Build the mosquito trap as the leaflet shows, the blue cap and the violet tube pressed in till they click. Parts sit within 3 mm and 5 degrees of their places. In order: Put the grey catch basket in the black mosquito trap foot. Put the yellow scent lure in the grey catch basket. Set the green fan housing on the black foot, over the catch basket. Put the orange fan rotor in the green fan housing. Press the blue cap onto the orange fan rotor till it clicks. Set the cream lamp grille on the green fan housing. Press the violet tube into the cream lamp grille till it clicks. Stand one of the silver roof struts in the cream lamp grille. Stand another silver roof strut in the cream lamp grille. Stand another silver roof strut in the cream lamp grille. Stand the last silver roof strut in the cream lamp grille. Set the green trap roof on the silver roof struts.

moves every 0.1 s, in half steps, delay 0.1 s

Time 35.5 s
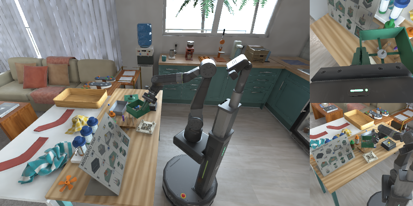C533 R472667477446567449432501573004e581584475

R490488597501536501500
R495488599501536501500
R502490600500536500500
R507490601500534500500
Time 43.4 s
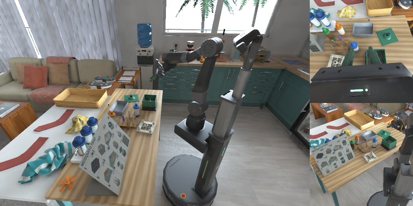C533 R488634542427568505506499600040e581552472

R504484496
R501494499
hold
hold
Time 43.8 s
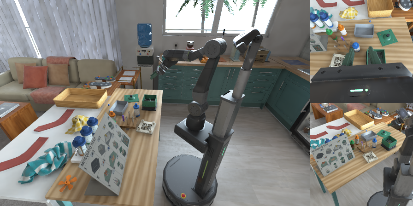C533 R489629541427568504505500600040e584552470

hold
hold
R499500501
R499502501
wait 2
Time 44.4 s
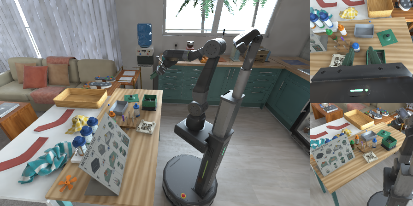C533 R488629541427568504505500600040e584552470

hold
B499501500
B495503499
B490506497
B485509495
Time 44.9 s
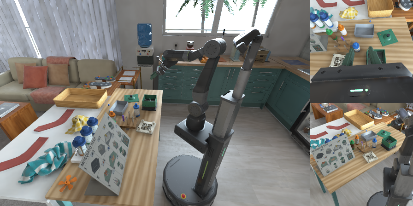C533 R489629540427568504505500600040e584552469

B480513493
B475516492
B471518491
B466521489
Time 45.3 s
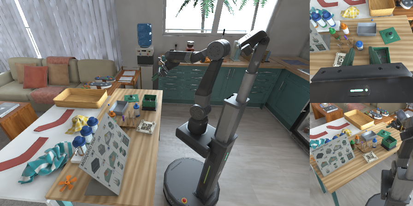C533 R492629531427568506507500600040e585552459

R501498499 B462524487
B458527486
B455529486
B452531485
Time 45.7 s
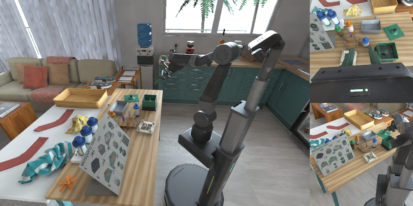C533 R497629514427568508511500599040e588552440

B449532483
B446534482
B444536482
B442537482
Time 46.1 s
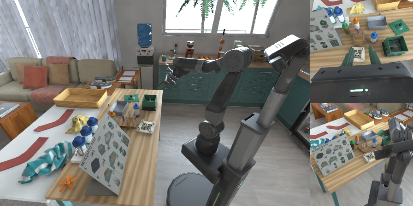C533 R504629491428568512516500599040e590552413

B441538481
B441539480
B440539480
B439539481
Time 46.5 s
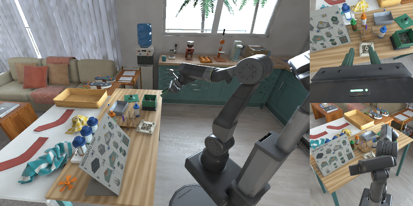C533 R509629465429568517522500597040e590552382

B440538481
B441538481
B442537481
B444536482
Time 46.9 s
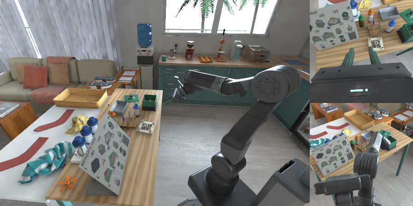C533 R513629438430568521528500596040e589552351

B446535482
B448533483
B451531484
B454529485
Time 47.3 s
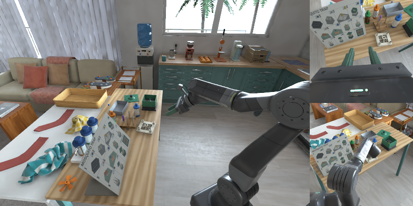C533 R515629414431568525533499594040e586552322

B458527486
B461525488
B465522489
B470519490
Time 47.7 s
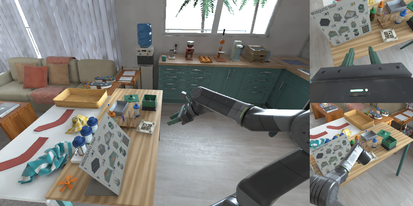C533 R515629395432568528537499593040e583552300

B475516492
B479513493
B483510495
B489507496
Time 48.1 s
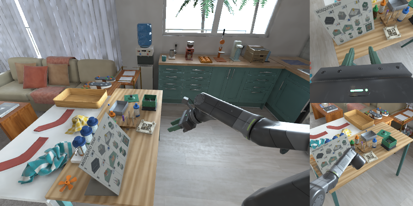C533 R515629384433568529539499592040e580552286

B494504498
B497504499
B495511497
B490523493
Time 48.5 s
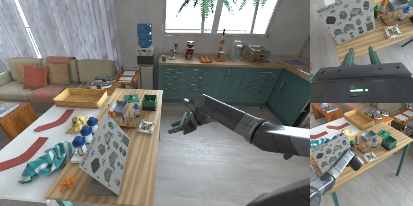C533 R515629382433568530540500592040e579552282

B484535489
B480545486
B477551484
B476554483
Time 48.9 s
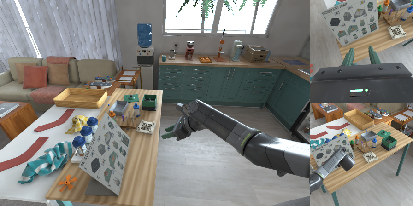C533 R505629372434568532543500590040e568552272

B476553483
B478549484
B481542486
B486532490
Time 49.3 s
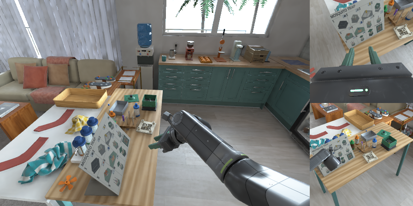C533 R492629358436568535548499588040e549552255

B491520494
B496508497
B500504498
B502508498
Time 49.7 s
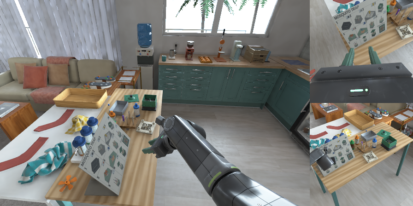C533 R487629354437568537549499587040e541552248

B503517496
B503525493
B504531491
B505536490
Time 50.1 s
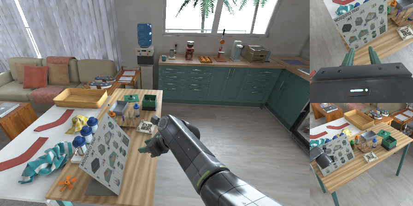C533 R481629355437568537551500586040e534552248

B506542489
B507548488
B507553486
B508557484
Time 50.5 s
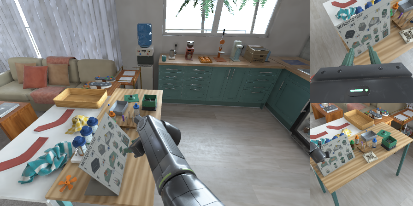C533 R466629355438568540554500584040e516552246

B509560483
B510563483
B510566482
B510568481
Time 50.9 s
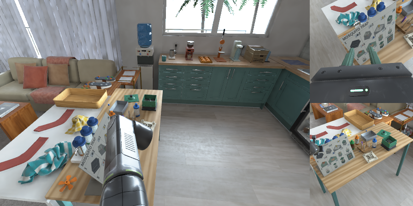C533 R444629357441568543558500581040e489552246

B510570481
B511570481
B511570481
B510569481
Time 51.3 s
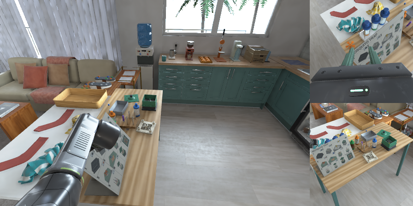C533 R420629360443568546563499578040e459552247

B510568482
B510565483
B509562483
B509559484
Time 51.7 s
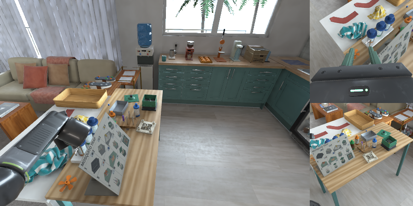C533 R396629365446568549567499574040e429552249

B508555485
B507551486
B506546487
B506540489
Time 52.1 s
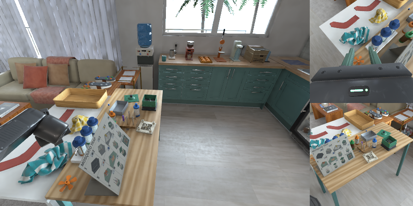C533 R378629369448568552570499571040e404552253

B505533491
B504527493
B503521494
B502515496
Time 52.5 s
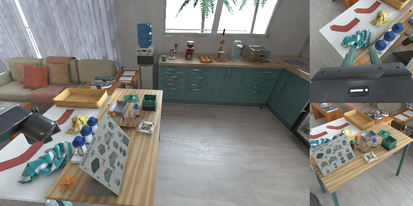C533 R367629373450568553572499569040e389552255

B501508498
hold
hold
hold
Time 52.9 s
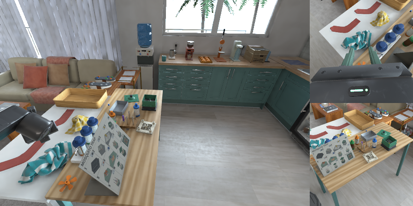C533 R365629373450568553573499569040e385552256

hold
hold
R500512497499500499500
R502528496
R502550493496502496500
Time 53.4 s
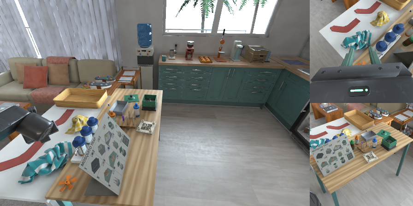C533 R365630373450569553573499569040e385552256

R503572489492502494500
R505588487492502494500
R505598487493504493500
R503600486492504491500
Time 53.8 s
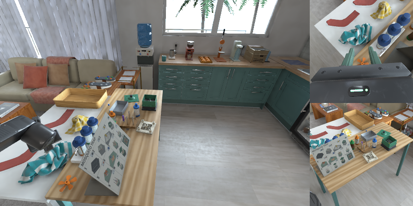C533 R366645371454573550574500568040e385552263

R505600485492502491500
R505600485490502493500
R505600485490504493500
R505600485490504493500
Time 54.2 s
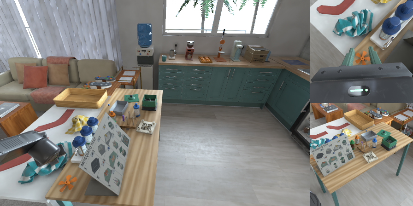C533 R367667368459579546575500566040e384553277

R505600485490502493500
R505598487493502493500
R503598489494502494500
R502590493
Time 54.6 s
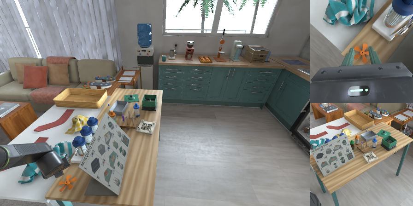C533 R368690365465584542577500564040e382557298

R503578497499500499500
R501556499
R500532497
R500512497
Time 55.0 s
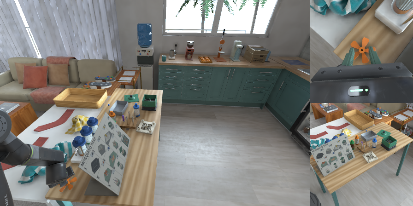C533 R368707364466585541577500564040e384566317

hold
hold
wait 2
R500500497
R499498496
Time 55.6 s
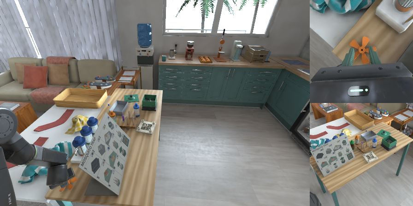C533 R368709364466585541577500564040e384567319

R500498497
hold
hold
hold
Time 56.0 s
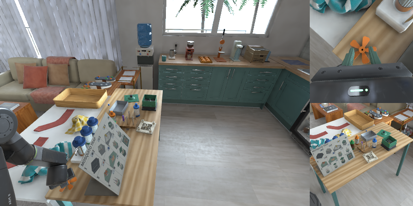C533 R368709364466585541577500564040e384567319

R499506501
R496516504
R496526507
R496532507
R497528503
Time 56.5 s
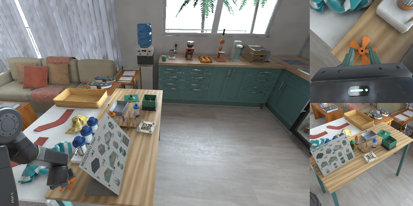C533 R367713365466585541577500564040e385570324

R500520500
hold
hold
R499500499
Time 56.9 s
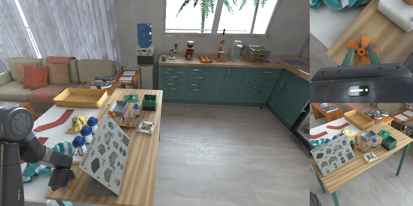C533 R367717366466585541577500564040e386574329

R499500499500500500495
hold
hold
R500498497500500500495
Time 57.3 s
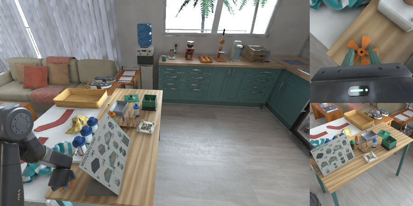C533 R367717366466585541577500564036e386574329

R500498497500500500495
R501500499500500500495
R501500499500500500495
R500498497501500501495
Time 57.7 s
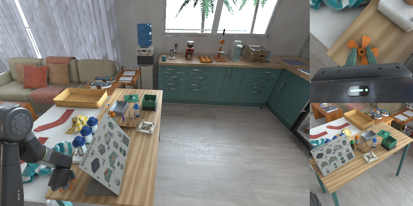C533 R367717366466585540577500564026e386574329

R500498497501500501495
R501500499500502500495
hold
R499498499500500500495
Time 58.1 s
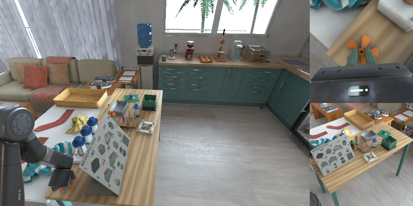C533 R367717366466585541577500564021e387574329

hold
hold
hold
R500486497
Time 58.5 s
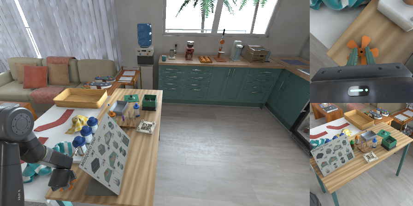C533 R367717366466585541577500564021e386574329

R500468497
R500442497
R499418499
R499402499
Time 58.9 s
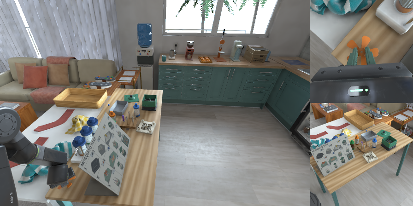C533 R367708366466585541577500564021e384568321

R499396499
R501394499
R501394499
R501394499
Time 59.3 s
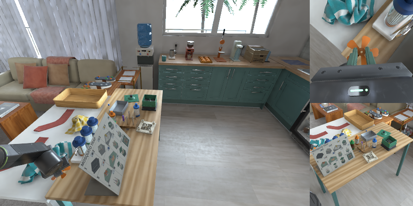C533 R367685366466585541577500564021e381556295

R500394500
R503394500
R511396500500502500500
R527400502500508500500
